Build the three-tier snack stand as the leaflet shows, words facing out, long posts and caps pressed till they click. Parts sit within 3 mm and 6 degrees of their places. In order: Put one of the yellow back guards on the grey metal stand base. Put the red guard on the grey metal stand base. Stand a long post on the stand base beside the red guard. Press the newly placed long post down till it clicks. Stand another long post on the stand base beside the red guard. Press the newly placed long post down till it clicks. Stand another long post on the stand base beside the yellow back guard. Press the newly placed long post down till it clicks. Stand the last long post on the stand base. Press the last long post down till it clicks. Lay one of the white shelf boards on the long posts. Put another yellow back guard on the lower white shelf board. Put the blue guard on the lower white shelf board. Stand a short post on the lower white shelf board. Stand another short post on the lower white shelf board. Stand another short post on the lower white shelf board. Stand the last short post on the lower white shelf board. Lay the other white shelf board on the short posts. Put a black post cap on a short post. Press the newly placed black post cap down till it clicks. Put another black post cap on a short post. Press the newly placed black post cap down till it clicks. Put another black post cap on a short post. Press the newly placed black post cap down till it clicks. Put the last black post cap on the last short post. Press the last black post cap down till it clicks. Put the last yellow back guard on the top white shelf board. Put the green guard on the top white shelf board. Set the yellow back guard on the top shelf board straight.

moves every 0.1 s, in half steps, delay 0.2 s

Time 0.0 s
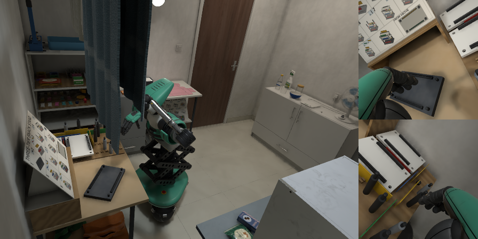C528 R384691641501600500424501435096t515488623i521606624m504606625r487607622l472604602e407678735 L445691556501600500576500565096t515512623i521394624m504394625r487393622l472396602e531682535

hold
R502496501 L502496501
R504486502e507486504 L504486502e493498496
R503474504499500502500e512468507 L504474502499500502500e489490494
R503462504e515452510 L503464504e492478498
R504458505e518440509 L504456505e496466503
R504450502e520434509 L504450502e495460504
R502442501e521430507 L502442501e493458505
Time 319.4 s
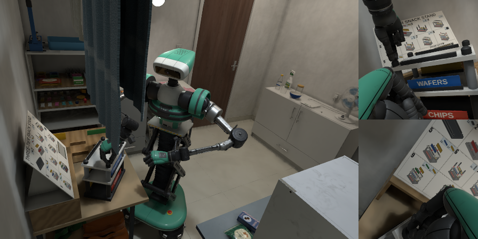C528 R437688472500600499410500457000t515544624i523550625m506547624r490540560l479540554e414648556 L477705503438575522576552539000t521456580i518453624m506456574r490460566l478462560e604666527

R502508501t501514494r500501500e500494500
R500492504t501512495i499496498m500498498r500501501l500500501
R497470510t500501498i500502499m500505500r500500502l500500502
R494450520t499489501i501509500m500513501r500501503l500499504
R490444536t499485502i500511501m501515502r500501503l500499504
R490458536t499487502i500508501r500500502
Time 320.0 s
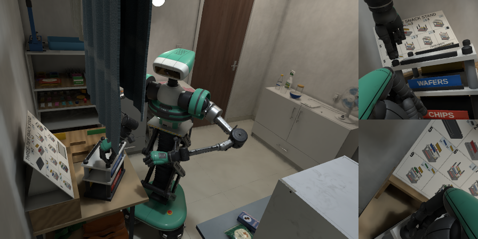C528 R437686473501600501410501457000t516545623i524553625m506549624r490541562l478540556e414647556 L477706503438575522576551539000t521456580i518453624m506456574r490460566l478462560e604666527

R494480520i499504500
Rm500501500r500499501
hold
Rr500499501
hold
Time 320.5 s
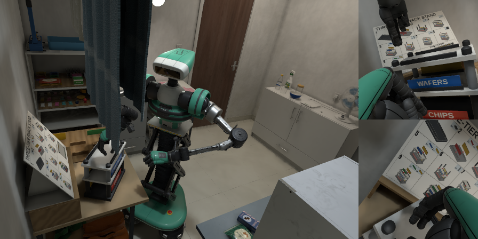C528 R435677479501600501410501457018t515531625i524563625m507563625r490541565l478539559e409644559 L477705503438575522576551539000t521456580i518453624m506456574r490460566l478462560e604666527

R494500506 L504498500501498498500
R475502521497508501500e477496517 L525498491501494494500
R453504538494516499500e453484538 L554496479499490488500
R433506558492522498500e437472555 L579496470499484481500
R420508571491526500500e433470566 L595494466499482477500
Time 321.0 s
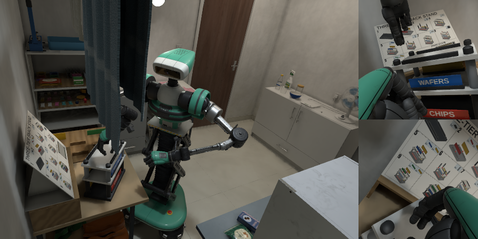C528 R433678480500600500409500459018t515530625i524563625m507563625r490540566l478539560e408644560 L479705502439576521577550541000t521456580i518453624m506456574r490460566l478462560e605664527

R414508577491528500500e437478573 L601492463500480475500
R414508577492528498500e441494577 L604494462500480475500
R413510574494528499500e448506577 L605496467500480475500
R414512572493530501500e455510576 L607498473500480475500
R414510572493530501500e461508579 L608500480500478475500
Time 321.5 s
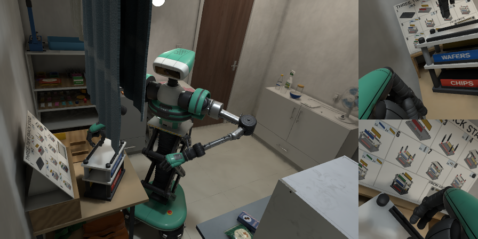C528 R411680498500600491402499482018t515530625i524563625m507563625r490540566l478539560e389639582 L506705492454588511577534554000t521456580i518453624m506456574r490460566l478462560e618642540

R415510575491528500500e467510580 L609500487500478475500
R415510575491528500500e471508584 L610502497500480475500
R415510575491528500500e477506585 L611506504500480475500
R416508573493528501500 L610508511500480475500
R416510573493528501500 L609510517501480473500e492434559
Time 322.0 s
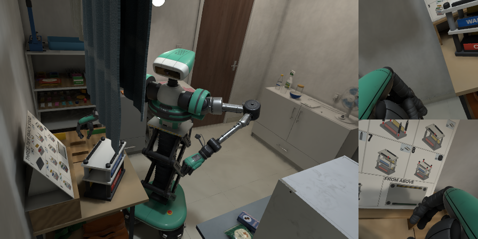C528 R389683516497599483400498508018t515530625i524563625m507563625r490540566l478539560e380641603 L535705488473596503571518568000t521456580i518453624m506456574r490460566l478462560e621624555

R414512572491528500500 L608510519500480475500
R417510571491528500500 L605510519501480476500
R426506563494526499500 L591508516500482479500
R441506552496520500500 L574508514500486482500
R466504530497512501500 L544504507
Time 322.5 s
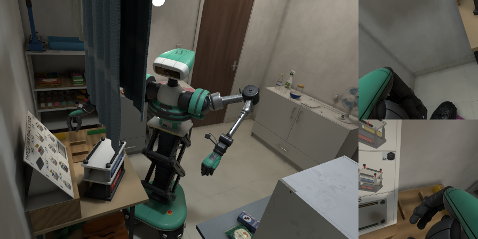C528 R369685533493597477405500530018t515530625i524563625m507563625r490540566l478539560e378643620 L560708492492600500561505579000t521456580i518453624m506456574r490460566l478462560e619612566

R488502510 L518502500500498496500
hold
hold
hold
L499498502
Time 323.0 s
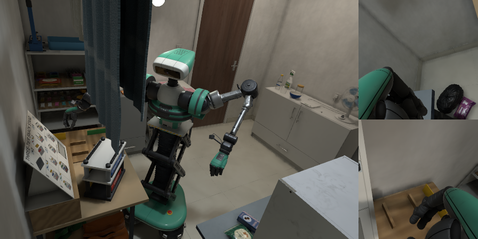C528 R361686540491597476408501539018t515530625i524563625m507563625r490540566l478539560e379643626 L571709493500600499557500582000t521456580i518453624m506456574r490460566l478462560e616606569

hold
L499498502
hold
hold
hold
B501501496
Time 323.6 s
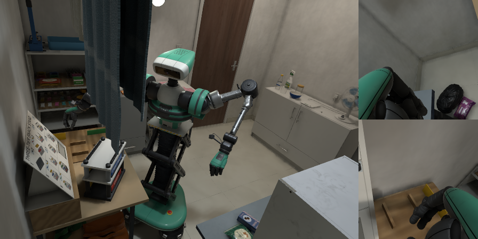C528 R361686539491597476408501539018t515530625i524563625m507563625r490540566l478539560e379643626 L570709493500600500557500582000t521456580i518453624m506456574r490460566l478462560e616606569

B503506486
B506512470
B510519455
B513524442
B516528433
B517529427
